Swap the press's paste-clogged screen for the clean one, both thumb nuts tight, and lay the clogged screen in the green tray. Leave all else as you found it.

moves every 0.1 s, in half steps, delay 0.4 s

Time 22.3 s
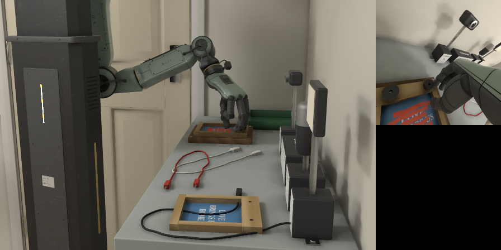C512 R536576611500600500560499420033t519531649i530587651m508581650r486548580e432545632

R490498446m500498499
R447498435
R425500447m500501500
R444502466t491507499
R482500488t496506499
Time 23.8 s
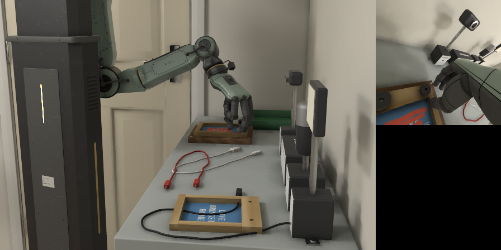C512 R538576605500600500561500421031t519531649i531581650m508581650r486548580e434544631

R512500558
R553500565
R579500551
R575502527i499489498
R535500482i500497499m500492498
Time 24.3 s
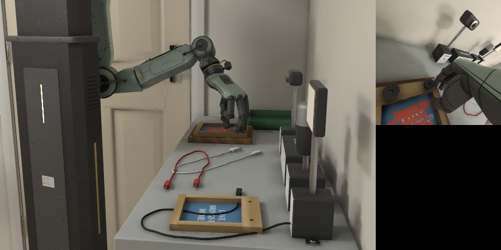C512 R536576612500600499560499420034t519531649i530587651m508582650r486548580e432545632

R489498443i500500499m500498500
R446498432i500501500
R424498448
R430500483
R462500525t497505499
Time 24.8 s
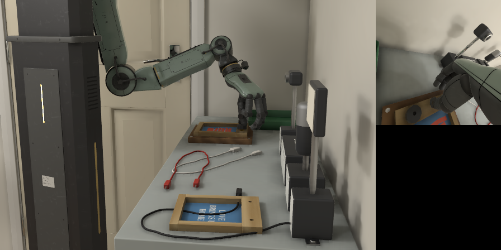C512 R548576613499600500561500421030t519531649i531580650m508581650r486548580e444543632

R512502555t500501499
R555502566
R578502553
R575504527i500489498
R536502485i500497500m500492498
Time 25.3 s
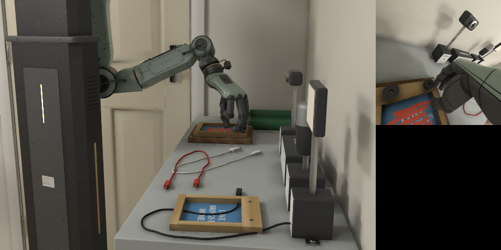C512 R536576611500600499560499420033t519532649i530587651m508581650r486548580e432545632

R490496446i500500501m500498499
R446496432i500501501
R422498447i500501500m500501500
R430502483t492507499
R463502524t497505500
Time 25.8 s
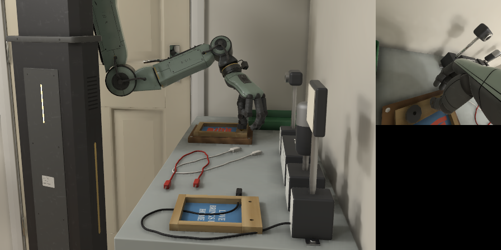C512 R548576613499600500561500421030t520531648i531580650m508580650r486548580e444543632

R515502555t499501500
R555500566
R578500553t501500500
R574502526i500490498
R534502484i500497499m500493498
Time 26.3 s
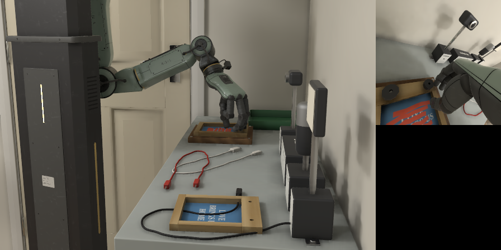C512 R536576611500600499560499420033t519531649i530586651m508581650r486548580e432545632

R490498446i500499500m500498500
R447498435i500501500
R424498448
R431500481t491507499
R462502525m500501500
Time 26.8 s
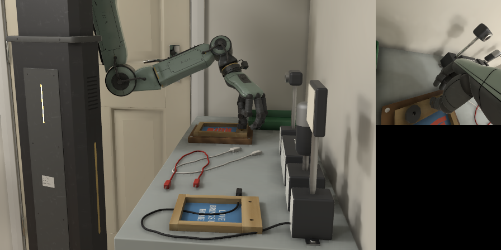C512 R548576612499600500561500421030t520531649i531580650m508581650r486548580e444543632

R513502556t499501500
R555502566
R576502552t501500500
R567502525i499491499m501495499
R512502489i500498500m500492498
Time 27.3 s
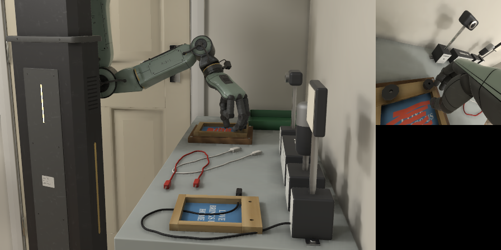C512 R536576612500600499560499420034t519531649i531587650m508581650r486548580e432545632

R460498462m500498499
R458498466
Ri500501500m500501500
hold
R503502502
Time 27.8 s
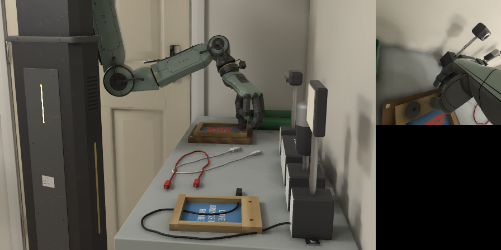C512 R544576614499600500561500421030t519531649i531580650m508581650r486548580e440544632

hold
hold
hold
R501500498
R501500498
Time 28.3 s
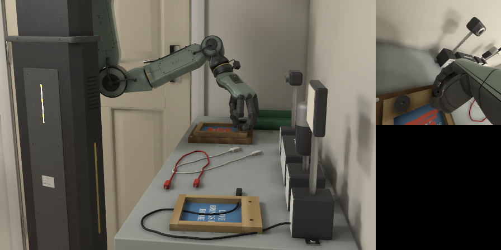C512 R542576612500600500561500421031t520531649i531581650m508582649r486548580e438544632

hold
hold
Rt500502500i500499500m500499500
Rt500505500i500496500m500495500
Ri500492500m500492500
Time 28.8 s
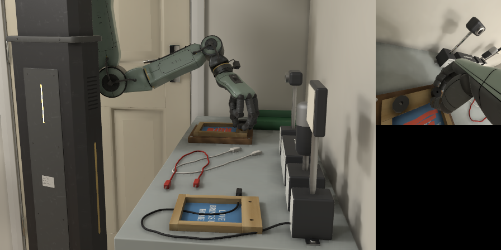C512 R542576612500600500561500421031t520531649i531581650m508582649r486548580e438544632

Rt500505500i500496500m500496500
Rt500499500m500495500
Rt500505498i499498499m500499499
Rt501514496i499494498m500495498r500500497
Rt502521493i498491497m499492496r500500496
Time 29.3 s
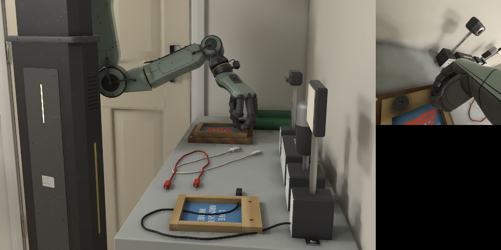C512 R542576612500600500561500421023t519534649i531577650m508576650r486548580e438544632

R500500500500498500500t502520495
R500498500500484500500t502519495i499491498r500500497
R500496500500468500500m500492497r500500497
R501496498500454500500t502519494i499490497r500500497
R500494500501442498500t500519494r500501497
R502494501501438498500t498521493i498489497m500492497r500501497
R502494501499440497500t494521493i498488496m500493497r500501497
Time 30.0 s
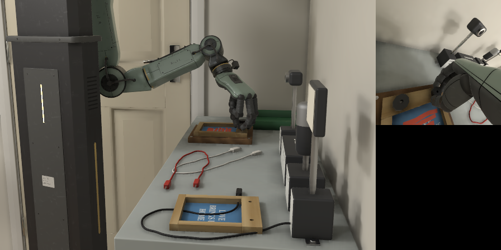C512 R542576612499600500568500426020t520537648i531576650m507575649r486548575e436544631

R502492504501440498500t491521493i498487496r500501497
R501494503500438500500r500501497
R500496500500440500500t500519494i498489497m500490496r500501498
R499494497500442500500
R499490497502448501500
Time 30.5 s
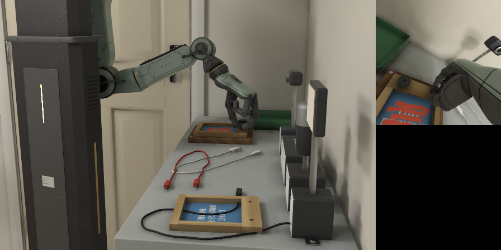C512 R542575612500600500596500472019t521537648i531576650m507575649r486550570e432545631

R500486500502460501500
R500486500500472500500
Rt504519494m500488495r500501500
hold
hold
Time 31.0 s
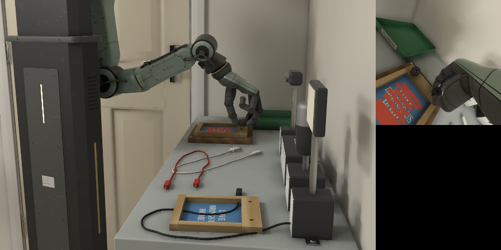C512 R542573612500600500597500525019t517538648i531575650m507577650r486551568e439544627

R499500502
hold
hold
R501502503
hold
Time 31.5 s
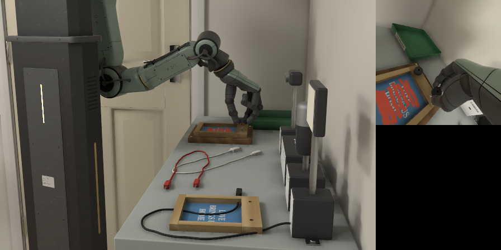C512 R542571612500600500594500533019t519538648i531576650m507576649r486552568e440544627

hold
R503500499
R516500498500510500500
R531498496500524500500
R545498493500534500500
R556500491500542500500
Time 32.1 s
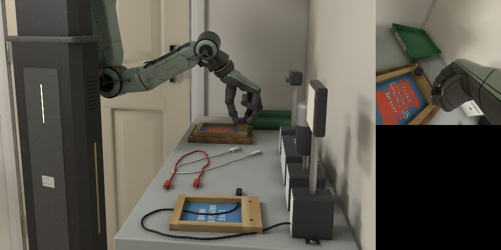C512 R542572612500600500594500533019t519538648i531576650m507576649r486552568e440544627

R563500491500546500500
R563500491498546499500
R553510492498542499500
R539522494499532497500
R523538498499518497500
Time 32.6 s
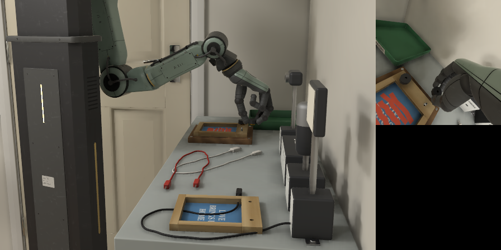C512 R553572611499600500600501504019t519538648i531576650m507576649r486552568e447543626

R508550498
R500548500
R498536499
R500518500
R500504500
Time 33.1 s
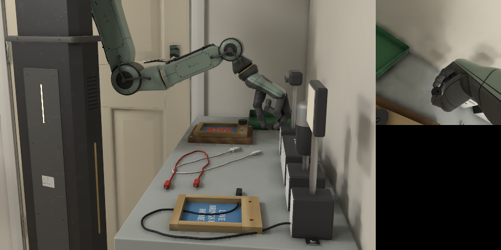C512 R565578609500600500597500476019t519538648i531576650m507576649r486552568e452542627

hold
hold
hold
hold
hold
